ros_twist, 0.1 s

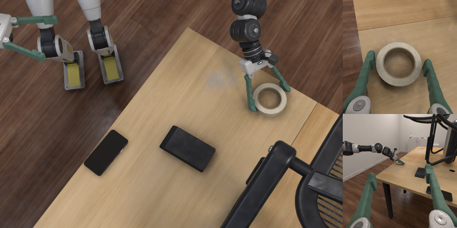R 417 3 268, 31 95 -7, 94 -30 15, 124. L 637 660 24, 70 25 -67, 34 -94 0, 124. Camera 1153 258 1424, -35 5 -94, 18 98 -2

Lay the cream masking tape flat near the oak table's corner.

right_twist: {linear: {x: 0.000, y: 0.000, z: 0.000}, angular: {x: 0.00, y: 0.00, z: 0.00}}
right_gripper: {position: 0.124}
left_twist: {linear: {x: 0.000, y: 0.002, z: -0.006}, angular: {x: 0.00, y: 0.00, z: 0.00}}
left_gripper: {position: 0.124}
